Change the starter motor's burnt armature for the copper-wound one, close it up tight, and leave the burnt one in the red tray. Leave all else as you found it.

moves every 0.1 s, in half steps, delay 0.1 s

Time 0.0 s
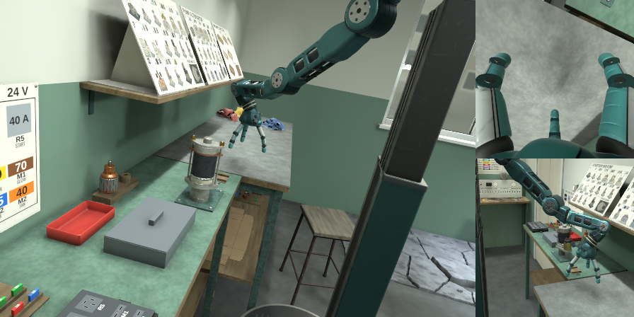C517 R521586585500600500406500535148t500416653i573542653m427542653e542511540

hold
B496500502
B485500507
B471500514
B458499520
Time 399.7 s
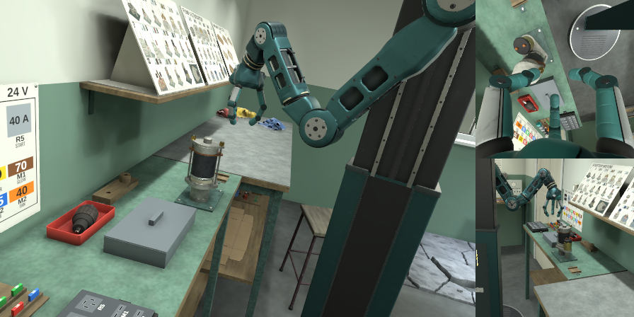C517 R505536480500600501550500413064t500459653i534520652m466520652e551527439

R502460501
R500480500
hold
hold
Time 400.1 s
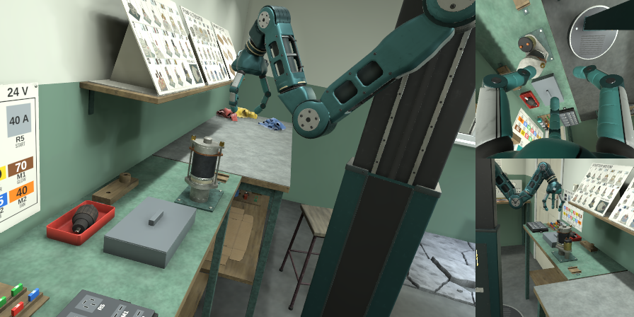C517 R505530480500600500550500413070t500456653i537521652m462522652e548524441

hold
hold
hold
hold
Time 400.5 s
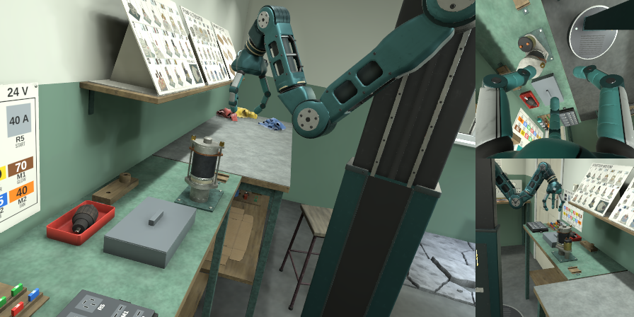C517 R505530480500600500550500413070t500456653i537521652m462522652e548524441

hold
hold
hold
hold
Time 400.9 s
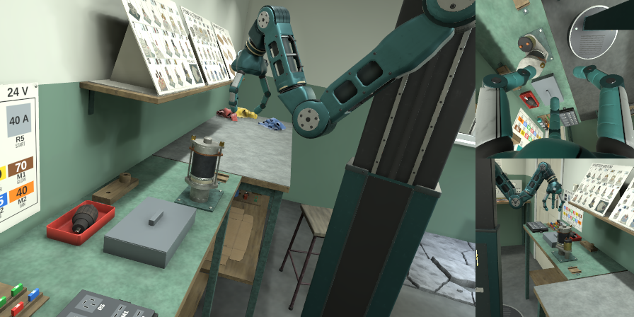C517 R505530480500600500550500413070t500456653i537521652m462522652e548524441

done
